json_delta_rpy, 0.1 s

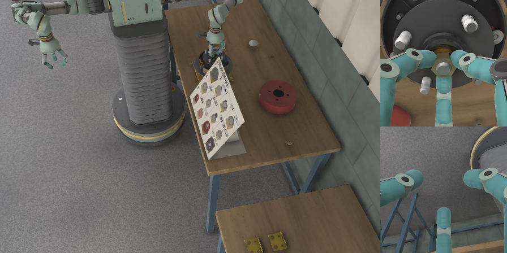R 380 -450 272, 0 0 -100, -64 77 0, 50, tips 0 -33 147, 29 16 147, -29 17 147. L 370 363 148, 0 0 -100, -97 -26 0, 18, tips 0 17 147, 15 -9 146, -15 -8 146. Base. Camera 1843 -153 1518, -59 15 -80, 25 97 0

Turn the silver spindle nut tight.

{"left": {"position": {"x": 0.0, "y": -0.1, "z": 3.1}, "rotation": {"roll": 0.0, "pitch": 0.0, "yaw": 2.5}, "grip": 0.14, "thumb": {"thumb_x": 0.0, "thumb_y": 1.2, "thumb_z": 0.1}, "index": {"index_x": 2.0, "index_y": -1.1, "index_z": 0.1}, "middle": {"middle_x": -2.1, "middle_y": -1.1, "middle_z": 0.1}}}
